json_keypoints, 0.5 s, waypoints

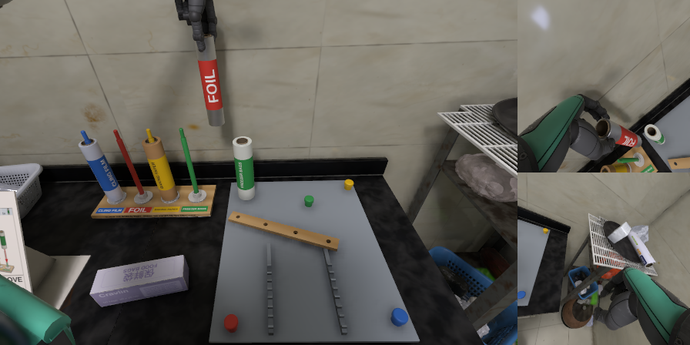R 395 -300 1131, 0 0 -100, 99 -14 0, 11, tips 14 28 124, 15 65 125, 7 44 74, -10 41 66, -22 39 60. L 607 373 1245, 0 0 -100, -96 -28 0, 32, tips 15 -22 124, 24 -68 126, 6 -69 126, -10 -42 56, -22 -42 51. Base. Head 23 34. Camera 117 36 1354, 71 33 -62, 40 -92 -3
{"right": {"points": [394.5, -300.6, 1251.1, 379.3, -298.1, 1131.1, 410.3, -302.5, 1131.2], "thumb": [14.4, 28.1, 123.9], "index": [15.0, 65.0, 125.2], "middle": [6.6, 43.7, 73.7], "ring": [-9.8, 40.6, 66.1], "little": [-21.6, 38.7, 59.9]}, "left": {"points": [607.0, 373.1, 1364.6, 582.0, 366.0, 1244.6, 632.0, 380.3, 1244.6], "thumb": [15.1, -21.8, 124.4], "index": [23.6, -68.4, 125.6], "middle": [6.1, -69.2, 125.8], "ring": [-10.4, -42.4, 56.0], "little": [-22.1, -42.2, 50.8]}, "base": [0.0, 0.0, 0.000], "head": [0.409, 0.594]}

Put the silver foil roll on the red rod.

{"right": {"points": [394.3, -300.9, 1251.1, 379.0, -298.4, 1131.0, 410.2, -302.9, 1131.1], "thumb": [13.8, 27.7, 123.9], "index": [14.9, 64.9, 125.9], "middle": [6.6, 44.1, 73.2], "ring": [-9.9, 40.6, 65.4], "little": [-21.4, 38.6, 59.9]}, "left": {"points": [517.8, 551.0, 1391.1, 500.5, 543.0, 1271.1, 534.7, 558.4, 1271.0], "thumb": [16.0, -33.3, 121.8], "index": [23.4, -63.0, 124.4], "middle": [6.0, -62.9, 123.7], "ring": [-10.2, -42.3, 56.3], "little": [-21.7, -42.2, 50.7]}, "base": [-0.1, -0.1, 0.000]}
